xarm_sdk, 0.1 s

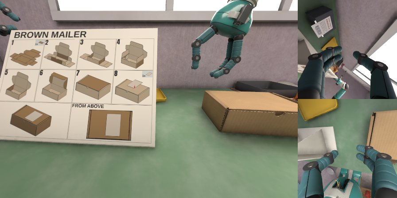R 518 -160 1015, 1 34 -94, -7 -94 -34, 44, tips 0 -31 145, 12 30 147, -12 30 147. L 618 439 1144, 67 -58 -46, 56 0 83, 26, tips 0 23 145, 12 -21 147, -12 -21 147. Base. Head 0 22. Camera 200 0 1050, 93 0 -37, 0 -100 0
right.set_servo_cartesian([517.9, -160.1, 1015.4, -160.2, 0.8, -3.9])
right.set_gripper_position(297)
right.move_thumb(0.0, -31.3, 145.2)
right.move_index(11.5, 29.8, 146.6)
right.move_middle(-11.5, 29.7, 146.8)
left.set_servo_cartesian([618.4, 439.4, 1144.5, 119.0, 19.2, 59.7])
left.set_gripper_position(177)
left.move_thumb(0.0, 22.5, 144.9)
left.move_index(11.5, -20.7, 146.6)
left.move_middle(-11.5, -21.2, 146.7)
base.move(0.0, 0.0, 0.0)
head.move(0.0, 21.8)

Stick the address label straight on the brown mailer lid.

right.set_servo_cartesian([518.0, -160.0, 1015.9, -160.2, 0.8, -3.9])
right.set_gripper_position(296)
right.move_thumb(0.0, -31.4, 145.1)
right.move_index(11.5, 29.6, 146.6)
right.move_middle(-11.5, 29.6, 146.8)
left.set_servo_cartesian([619.2, 443.1, 1089.2, 118.9, 19.2, 59.6])
left.set_gripper_position(174)
left.move_thumb(0.0, 23.2, 145.0)
left.move_index(11.5, -21.2, 146.8)
left.move_middle(-11.5, -21.2, 146.8)
base.move(0.0, -0.2, 0.0)
head.move(0.1, 21.8)
